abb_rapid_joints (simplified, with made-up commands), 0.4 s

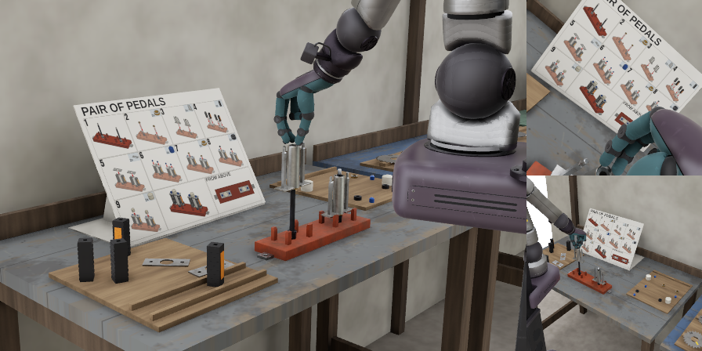R joints -73 9 -91 142 -74 -9 77, 389 -75 1022, 4 -2 -100, 96 -27 5, 7, tips 15 36 125, 24 58 125, 6 57 125, -10 40 66, -21 39 59. Torso joints 736. Base. Camera -82 1117 1261, 40 -89 -24, -91 -41 1
MoveAbsJ [-72.6,9.1,-91.0,142.5,-73.6,-8.9,77.1], v10, fine, tool0;
g_MoveTo 6.8;
Set_thumb [14.8,35.9,124.6];
Set_index [24.0,58.0,125.2];
Set_middle [6.0,57.3,124.9];
Set_ring [-9.7,40.2,66.4];
Set_little [-21.4,39.0,59.3];
Set_torso [735.8];
Set_base [0.0,0.0,0.0];

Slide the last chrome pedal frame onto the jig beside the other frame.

MoveAbsJ [-66.4,13.6,-86.1,143.1,-68.2,-13.6,73.5], v80, fine, tool0;
g_MoveTo 7.1;
Set_thumb [14.7,36.3,124.7];
Set_index [24.0,58.1,125.2];
Set_middle [5.9,57.8,125.1];
Set_ring [-9.8,40.2,65.8];
Set_little [-21.5,39.1,59.9];
Set_base [0.0,-0.1,0.0];
